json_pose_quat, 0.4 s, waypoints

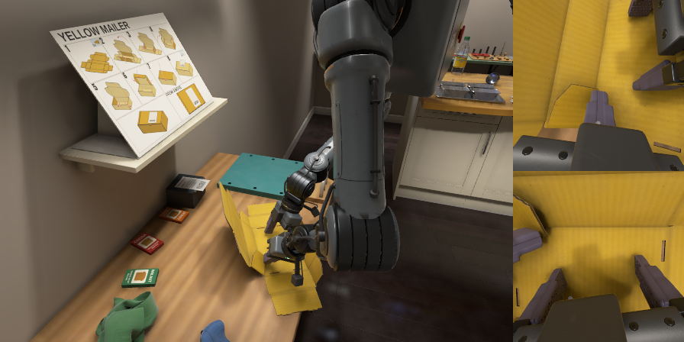R 249 88 839, 22 30 -93, 81 -58 0, 94. L 222 179 851, 64 -10 -76, -65 -61 -46, 0. Base. Camera -139 789 1569, 47 -72 -51, -84 -55 0
{"right": {"position": [0.249, 0.088, 0.839], "rotation": [0.087, -0.873, -0.449, -0.170], "gripper": 0.094}, "left": {"position": [0.222, 0.179, 0.851], "rotation": [0.105, -0.836, 0.428, -0.327], "gripper": 0.000}, "base": [0.000, 0.000, 0.000]}

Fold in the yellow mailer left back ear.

{"right": {"position": [0.249, 0.087, 0.833], "rotation": [0.085, -0.874, -0.448, -0.171]}, "left": {"position": [0.212, 0.184, 0.858], "rotation": [0.101, -0.838, 0.427, -0.326]}}
